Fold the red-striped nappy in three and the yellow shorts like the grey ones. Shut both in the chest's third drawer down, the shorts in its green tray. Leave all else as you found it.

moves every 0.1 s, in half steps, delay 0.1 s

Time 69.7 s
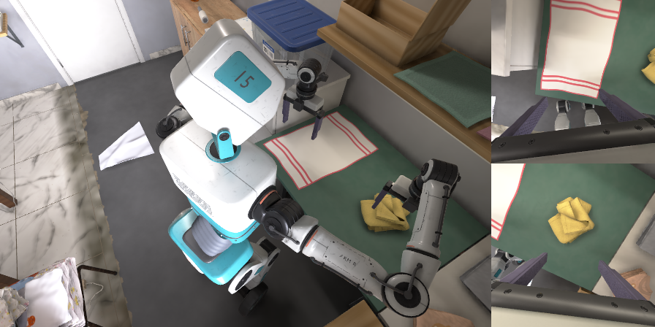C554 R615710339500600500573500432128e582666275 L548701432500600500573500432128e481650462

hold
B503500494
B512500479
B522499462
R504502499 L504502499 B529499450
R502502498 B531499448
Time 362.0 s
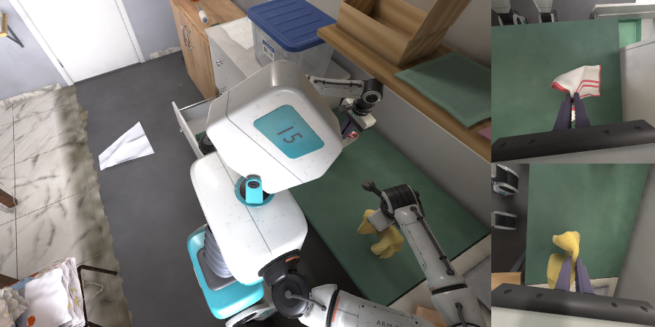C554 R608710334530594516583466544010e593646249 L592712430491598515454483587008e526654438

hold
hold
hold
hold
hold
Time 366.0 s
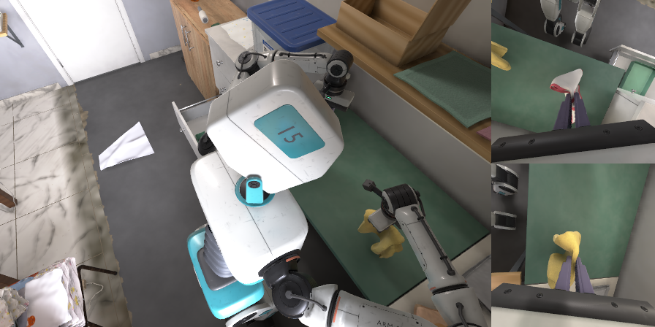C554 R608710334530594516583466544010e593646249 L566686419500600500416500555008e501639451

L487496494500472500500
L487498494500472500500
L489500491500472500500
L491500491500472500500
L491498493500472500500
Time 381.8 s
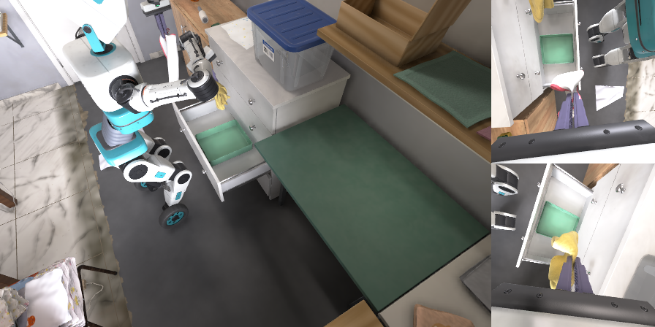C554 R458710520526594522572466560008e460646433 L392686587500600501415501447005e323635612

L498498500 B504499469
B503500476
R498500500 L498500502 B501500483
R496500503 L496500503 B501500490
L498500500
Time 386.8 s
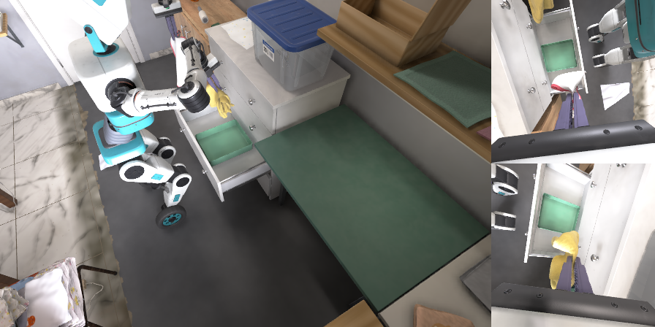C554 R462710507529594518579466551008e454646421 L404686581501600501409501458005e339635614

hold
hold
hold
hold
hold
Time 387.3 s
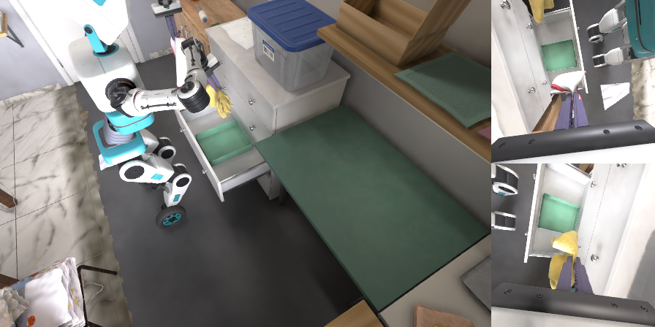C554 R462710507529594518579466551008e454646421 L404686581501600501409501458005e339635614

hold
hold
hold
R500500500
R500504500 L500504500
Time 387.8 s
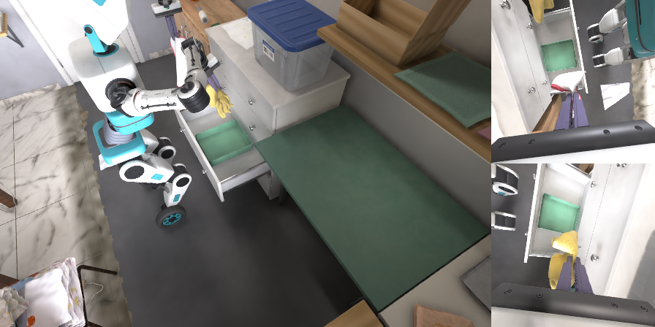C554 R462710507529594518579466551008e454646421 L404686581501600501409501458005e339635614

R500512500e500512500 L500512500e500512500
R500522500e500524500 L500522500e500524500
R500532500e500534500 L500532500e500534500
R500540500e500538500 L500540500e500540500
R500548500e500544500 L500548500e500544502
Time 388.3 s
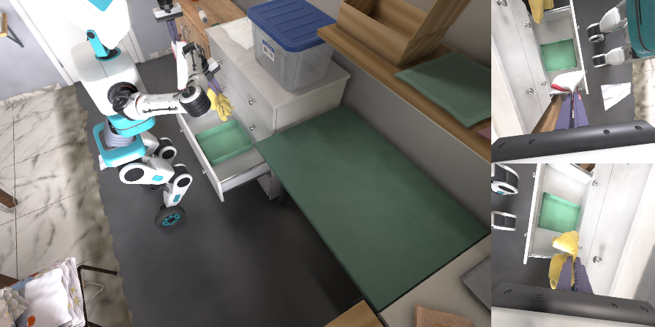C554 R462716507529594518579466551008e454651421 L404692581501600501409501458005e339640615

R500548500e502544500 L500550500e500544502
R500540500e500540500 L500540500e500540500
R500538500e500540500 L500538500e500540500
R500540500e500540500 L500540500e500540500
R500538500e500538500 L500540500e500540500
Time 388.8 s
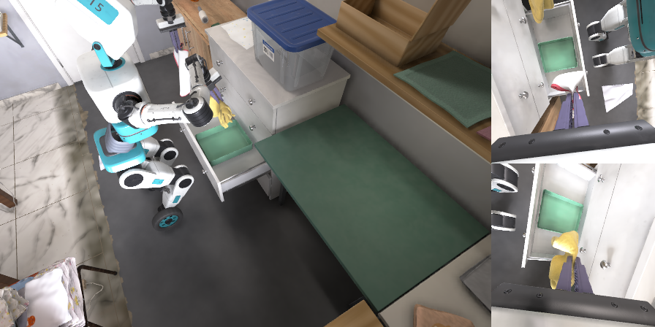C554 R462729507529594518579466551008e455663421 L404704581501600501409501458005e339652615

R500536500e500538500 L500538500e500540500
R500536500e500538500 L500536500e500538500
R500536500e500538500 L500536500e500536500
R500536500e500536500 L500536500e498536500
R500534500e500536500 L500536500e500536500
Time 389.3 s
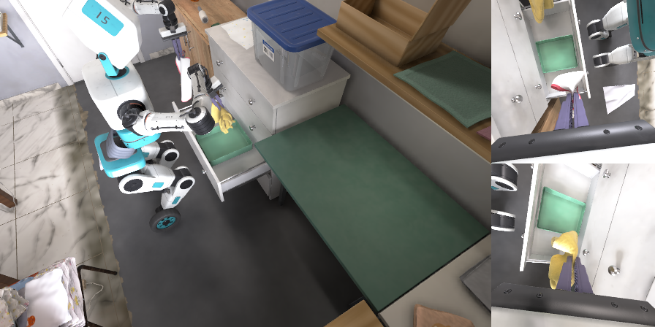C554 R462739507529594518579466551008e455674421 L404714581501600500409501458005e339663615

R500534500e500536500 L500534500e500536500
R500536500e500536500 L500536500e500538500
R500540500e500538500 L500538500e500538500
R500536500e500536500 L500536500e500536500
R500534500e500534500 L500534500e498536500
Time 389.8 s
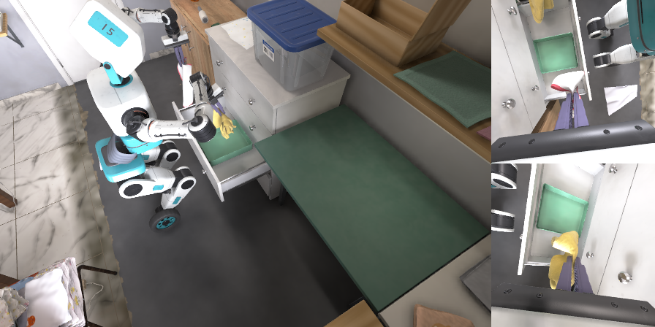C554 R462749508529594518579466551008e455684421 L405725581501600501409501458005e339673615

R500536500e500536500 L498536500e498538500
R500538500e500538500 L500538500e500538500
R500536500e500538500 L500536500e500536500
R500534500e500536500 L500536500e500536500
R500532500e498534500 L500532500e500536498
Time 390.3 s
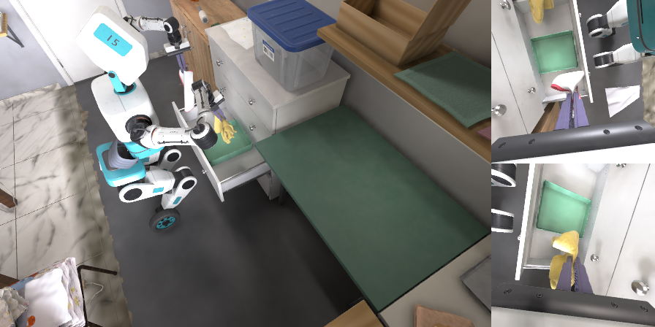C554 R462760508529594518579466551008e455694421 L404736582501600501409501458005e339683615

R500524500e498532498 L500526500e499534496
R500514500e498522500 L500516500e500522498
hold
hold
hold
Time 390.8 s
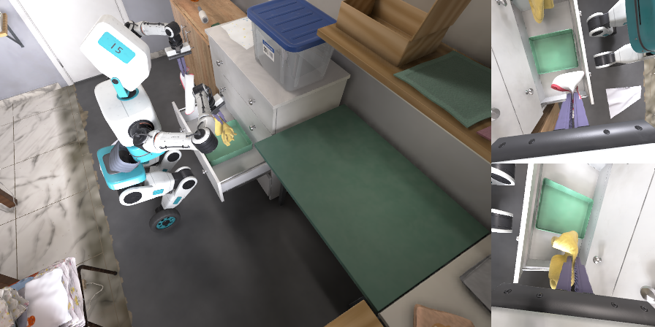C554 R462765508529594518579466551008e454701421 L404740582501600500409501458005e339690614

hold
hold
hold
hold
hold
R498500500
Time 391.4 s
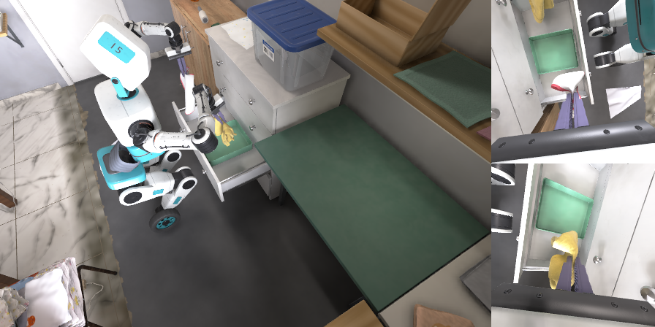C554 R462765508529594518579466551008e454701421 L404741582501600501409501458005e339690614

R499500504
R497502508 L498502500
R495502511 L498504502
R494500515502502498500 L499506504
R495500519 L497508505500498500500
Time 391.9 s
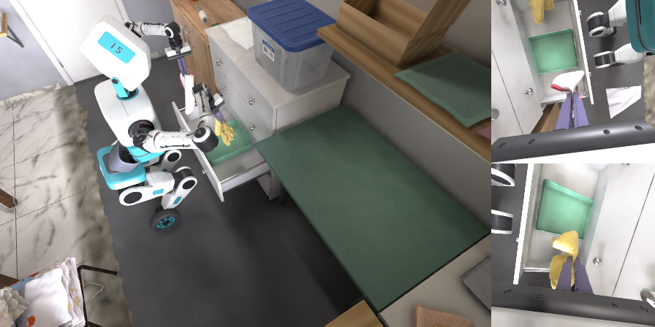C554 R461765509529594518579466551008e455701423 L404741582501600501409501458005e338690615

R493502523502502498500 L497508505
R493504525502502498500 L497510505
R492504529502504498500 L495512507
R491504534504504497500 L495512507500498500500
R489506538503502495500 L493514507
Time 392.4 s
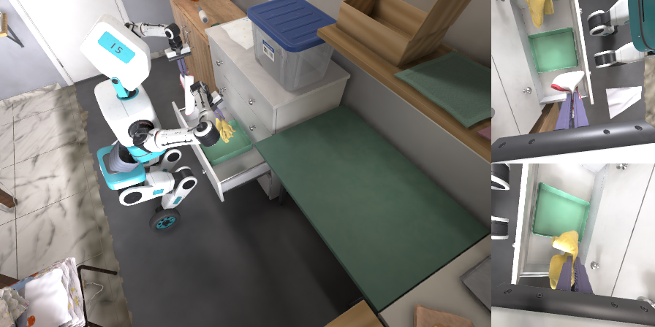C554 R460766516531593519579464549008e456700430 L403744583501600501410501457005e337692616

R488508542503502495500 L493516509
R488512546503504495500 L493518509498498500500
R488512548503504495500e499492555 L493522509
R488514548503504494500 L493524509500498502500
R490516548503504494500 L493524509
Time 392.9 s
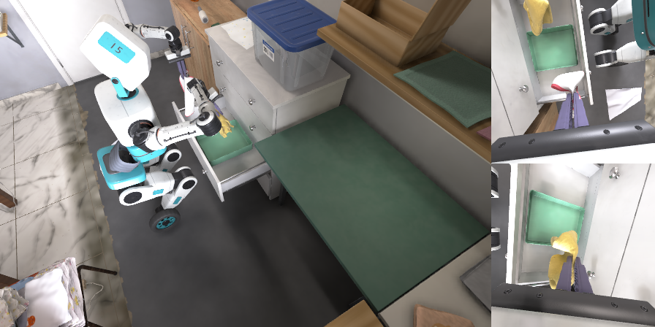C554 R456769528536591520579459546008e457699444 L401748585501600500411500455005e334695618

R492520547505502493500 L493528507500498500500
R494522547505502493500 L493530507
R500526546505502493500 L493534505
R504530544507502491500 L495538505
R505532540507500491500 L496540503
